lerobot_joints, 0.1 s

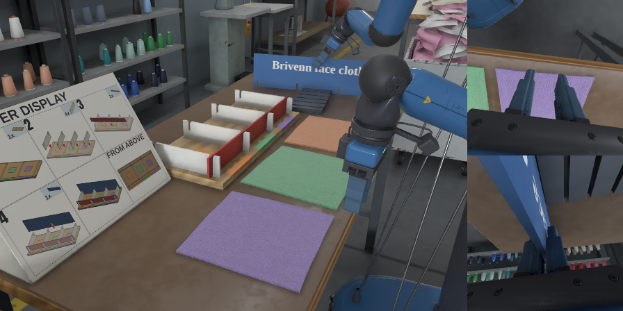R joints 97 25 71 31 -83 -68, 129 -780 121, 48 -27 -84, 48 88 0, 10. L joints 3 -5 119 3 -111 -41, 401 221 129, 6 -5 -100, 64 77 0, 30. Torso joints 757. Base. Camera 708 812 527, -13 -89 -44, -99 15 -1
{"right_j1.pos": 96.5, "right_j2.pos": 25.4, "right_j3.pos": 70.9, "right_j4.pos": 30.6, "right_j5.pos": -83.4, "right_j6.pos": -68.1, "right_grip.pos": 11, "left_j1.pos": 3.0, "left_j2.pos": -5.3, "left_j3.pos": 119.2, "left_j4.pos": 3.2, "left_j5.pos": -110.8, "left_j6.pos": -41.5, "left_grip.pos": 32, "t1.pos": 757.3, "forward.pos": 0.0, "left.pos": 0.0, "turn_left.pos": 0.0}

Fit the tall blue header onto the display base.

{"right_j1.pos": 96.5, "right_j2.pos": 25.4, "right_j3.pos": 73.1, "right_j4.pos": 30.5, "right_j5.pos": -85.2, "right_j6.pos": -67.0, "right_grip.pos": 0, "left_j1.pos": 3.1, "left_j2.pos": -5.3, "left_j3.pos": 119.2, "left_j4.pos": 3.3, "left_j5.pos": -110.8, "left_j6.pos": -41.5, "left_grip.pos": 32, "t1.pos": 757.3, "forward.pos": 0.1, "left.pos": -0.1, "turn_left.pos": 0.0}
